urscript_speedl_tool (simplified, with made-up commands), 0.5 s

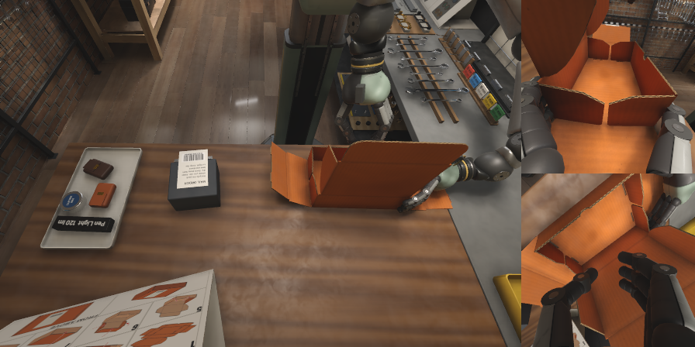R 242 435 363, 18 88 -43, 84 -37 -40, 30, tips 0 -24 145, 23 23 146, 0 23 147, -23 23 147. L 377 572 337, -97 25 0, 0 0 100, 126, tips 0 83 140, 23 -88 138, 0 -88 137, -23 -86 139. Base. Camera 612, 1 86 52, 100 -2 0

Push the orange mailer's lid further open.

right: speedl(in_tool([-0.083, 0.074, 0.044, -0.13, -0.34, -0.56]), a=5)
right: rq_move(194)
right: set_thumb([0.000, 0.000, 0.000])
right: set_index([0.000, 0.000, 0.000])
right: set_middle([0.000, 0.000, 0.000])
right: set_ring([0.000, 0.000, 0.000])
left: speedl(in_tool([0.000, 0.000, -0.001, 0.00, 0.00, 0.00]), a=5)
left: rq_move(0)
left: set_thumb([0.000, 0.004, -0.001])
left: set_index([0.000, -0.002, -0.001])
left: set_middle([0.000, 0.018, 0.010])
left: set_ring([0.000, -0.002, 0.001])
set_base([0.000, 0.000, 0.000])
